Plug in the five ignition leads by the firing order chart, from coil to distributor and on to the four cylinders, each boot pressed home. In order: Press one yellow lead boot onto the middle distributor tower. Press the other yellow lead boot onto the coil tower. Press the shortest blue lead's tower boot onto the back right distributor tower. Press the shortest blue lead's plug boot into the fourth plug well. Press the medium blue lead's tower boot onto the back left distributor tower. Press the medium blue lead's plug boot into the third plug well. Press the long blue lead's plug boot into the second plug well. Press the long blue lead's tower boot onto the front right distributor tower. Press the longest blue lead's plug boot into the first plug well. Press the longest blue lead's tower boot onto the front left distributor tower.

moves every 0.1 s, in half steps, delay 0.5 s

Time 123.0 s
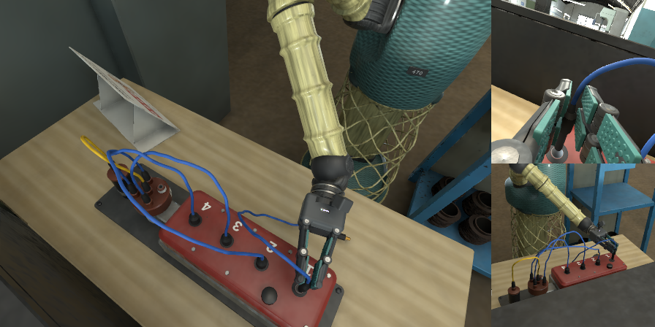C555 R533627280468514406405500532018e519541421

R500512500
R500514498
R500510498
R500508500
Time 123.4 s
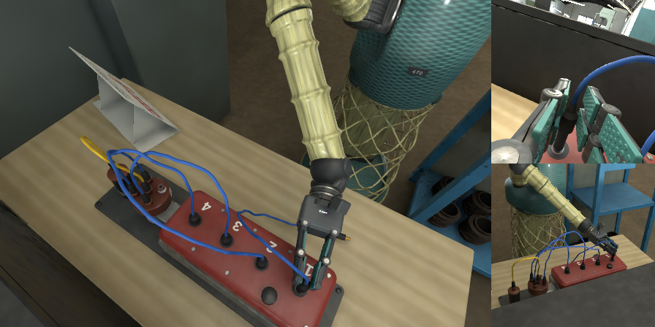C555 R533629280468513406405500532020e519543420

R500510498
R500512498
R500516498
R500518498
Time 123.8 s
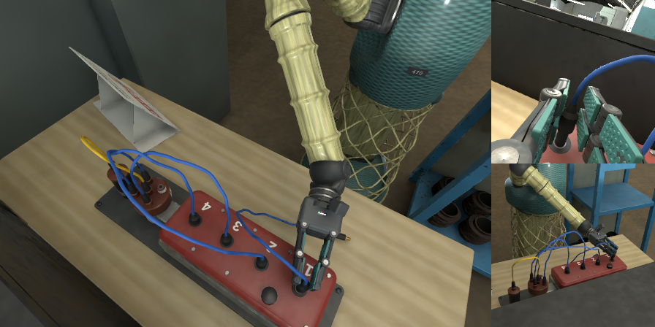C555 R533631280468514406405500532021e519544420

R500520498
R500516498e505504491
R500520498
R500522496
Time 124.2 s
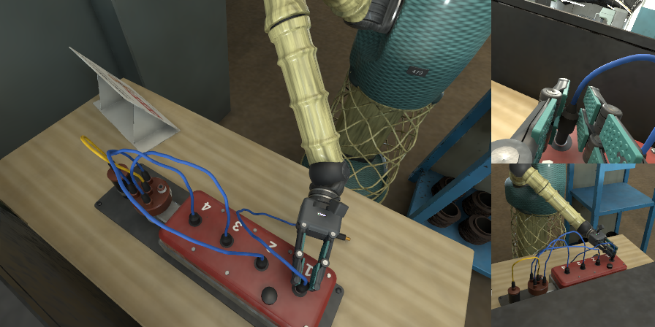C555 R533633280468513406405500532021e518546419

R500526496
R500528496
R500528496
R500524496
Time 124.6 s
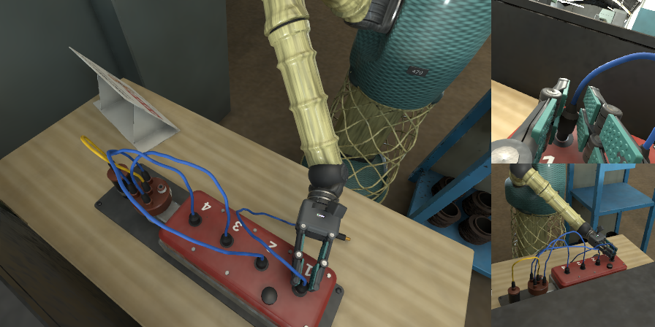C555 R533634281468512406405500532021e518547418

R500526496
R498526496
R498524496
hold
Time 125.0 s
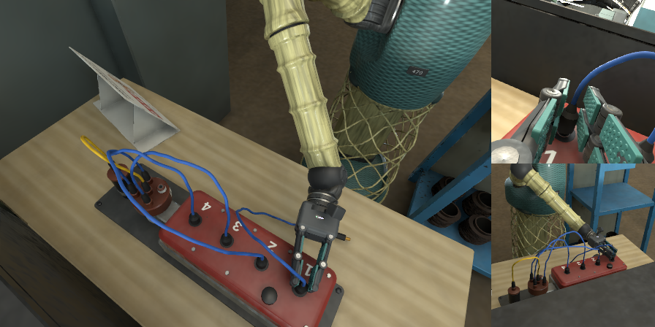C555 R533636281468512406405500532021e518548417

hold
R500512496
R500502496
R500498496
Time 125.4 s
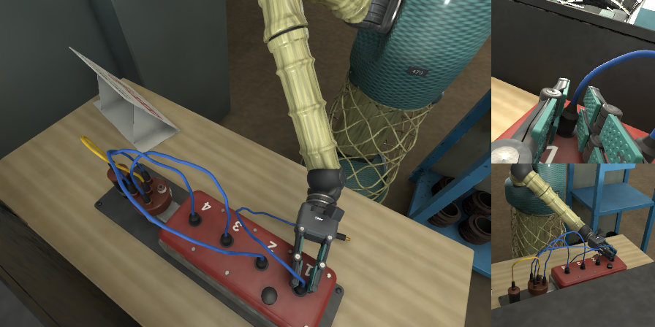C555 R533637281468511406405500532021e518550417

R500496496
R500496496
hold
hold
R500498496500500502510
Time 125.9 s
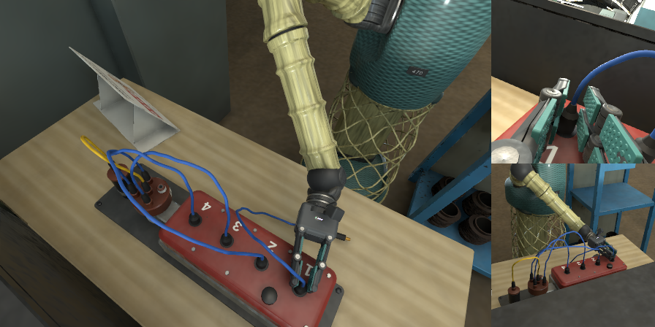C555 R533637281468513406405500532021e518548417

hold
hold
hold
hold
hold
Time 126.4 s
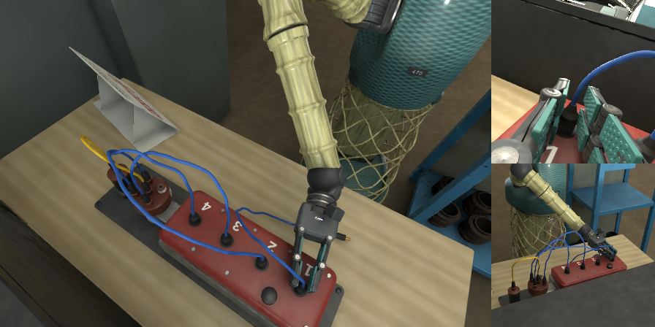C555 R533637280468514406405500532024e518548417

hold
R506496517500500498500
R514492535502502496500e496482519
R520490548509508487500e503464526
R524490552517514476497e511450529
R524494548522520467500e519442528
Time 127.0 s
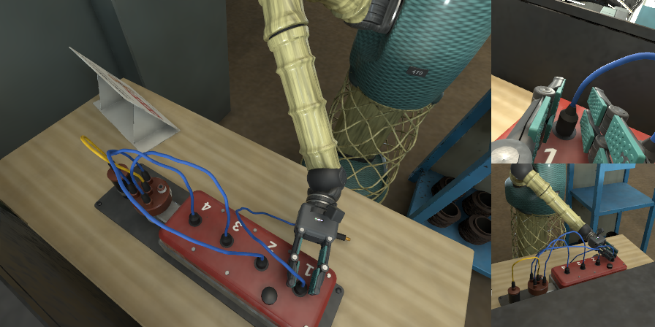C555 R533637280468514406405500532031e518548417

R523496544526524461500e531438521
R523500540527528459500
R527502539530530460500
R531504539530530462500
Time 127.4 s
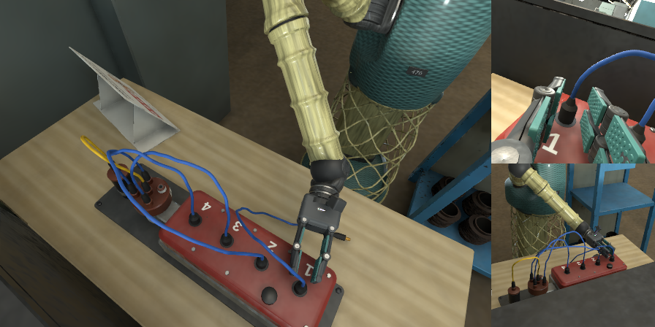C555 R536636290465523409408507537029e518541423

R532506536528532462500
R534510534526534463500
R536514532526536463500
R538518530526538463500
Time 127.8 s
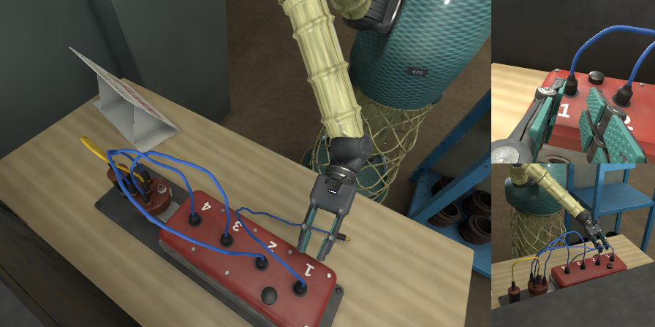C555 R541636299459550424421523557028e525529426

R540520530524538463500
R541524527524540461500
R539528524522542461500
R539532522522542461500
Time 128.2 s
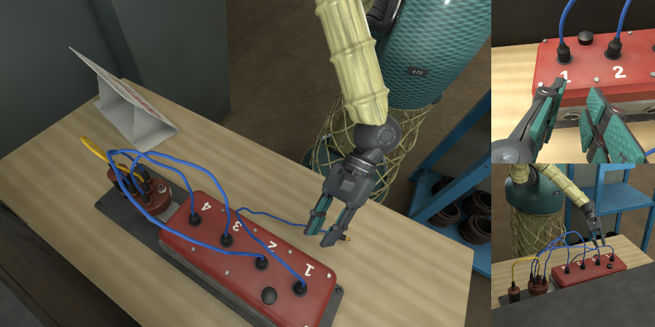C555 R548638307460574446446529579028e533522426

R541534519520542461500
R538538518518542462500
R534540516516542462500
R527536511512536466500
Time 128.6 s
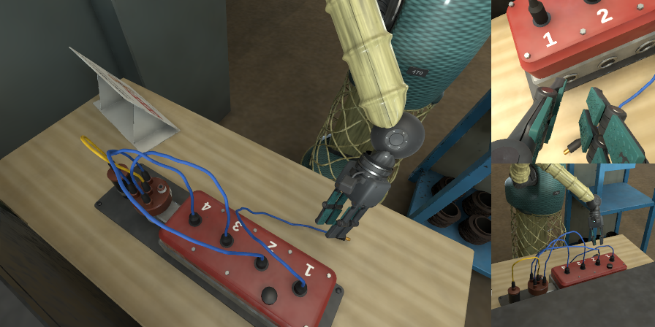C555 R556642312469589467475526593028e531526423

R519534508507528475500
R515530504504518483500
R510524503503510492500
R504516502502504496500
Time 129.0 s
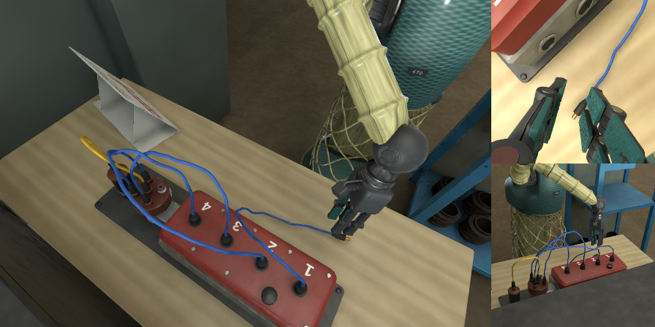C555 R565651317491599488516513598028e526535419

R502506500
hold
hold
hold
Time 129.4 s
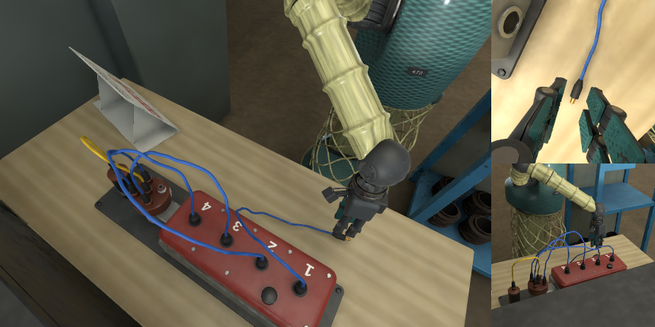C555 R568657318503600493532506595028e522541418

R495516505
R489534509500502500500
R491550509
R495556507500502500500
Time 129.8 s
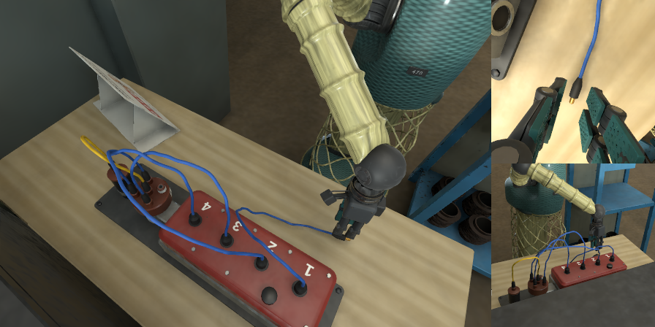C555 R568658318504600493532505594028e522542418

R498552502
R500540500
R502528500
R502516500
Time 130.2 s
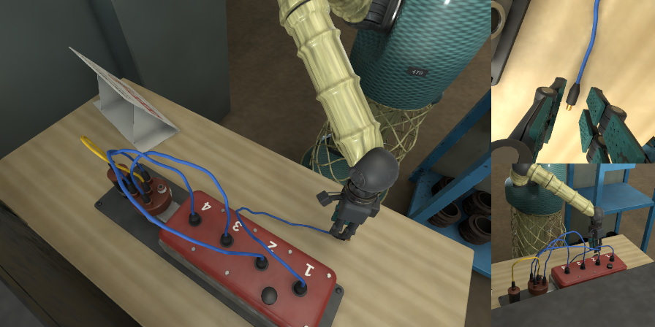C555 R566666319504600493533505594028e521544417

R500506498
R500502500
hold
hold
